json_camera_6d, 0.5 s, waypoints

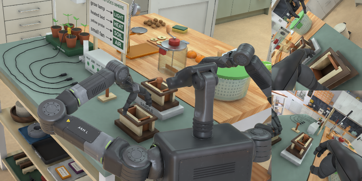R 286 -51 1727, -34 78 53, -61 -61 50, 33, tips 15 23 124, 23 71 126, 6 71 125, -10 40 66, -21 39 60. L 2 74 1657, -11 84 52, -80 24 -55, 96, tips 19 13 122, 22 -115 119, 5 -114 121, -13 -120 114, -28 -115 95. Base. Camera 947, 5 -88 -47
{"right": {"position": [0.286, -0.051, 1.727], "rotation": [-0.713, 0.152, -0.685, -0.613, -0.608, 0.503], "gripper": 0.033, "thumb": [0.015, 0.023, 0.124], "index": [0.023, 0.071, 0.126], "middle": [0.006, 0.071, 0.125], "ring": [-0.010, 0.040, 0.066], "little": [-0.021, 0.039, 0.060]}, "left": {"position": [0.002, 0.074, 1.657], "rotation": [0.584, 0.480, -0.654, -0.804, 0.235, -0.546], "gripper": 0.096, "thumb": [0.019, 0.013, 0.122], "index": [0.022, -0.115, 0.119], "middle": [0.005, -0.114, 0.121], "ring": [-0.013, -0.120, 0.114], "little": [-0.028, -0.115, 0.095]}, "base": [0.000, 0.000, 0.000]}

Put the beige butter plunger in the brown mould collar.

{"right": {"position": [0.286, -0.051, 1.727], "rotation": [-0.712, 0.151, -0.685, -0.613, -0.609, 0.503], "gripper": 0.034, "thumb": [0.015, 0.023, 0.124], "index": [0.023, 0.071, 0.126], "middle": [0.006, 0.071, 0.125], "ring": [-0.010, 0.040, 0.066], "little": [-0.021, 0.039, 0.059]}, "left": {"position": [-0.037, -0.008, 1.702], "rotation": [0.700, 0.518, -0.493, -0.685, 0.289, -0.668], "gripper": 0.096, "thumb": [0.015, 0.022, 0.118], "index": [0.021, -0.115, 0.119], "middle": [0.004, -0.117, 0.120], "ring": [-0.013, -0.117, 0.116], "little": [-0.029, -0.114, 0.095]}, "base": [0.000, 0.000, 0.000]}
